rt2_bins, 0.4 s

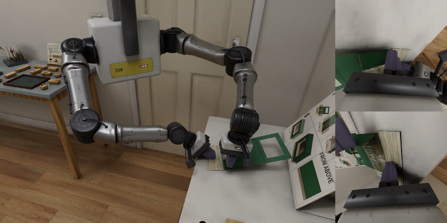R 550 169 815, 38 72 -58, -27 -51 -82, 0. L 645 176 858, -6 -11 -99, -48 -87 13, 0. Base. Camera 1088 -251 1427, -78 34 -53, 40 91 -1

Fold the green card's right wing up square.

0 128 128 128 128 128 128 255 110 133 111 95 146 127 254 128 128 128
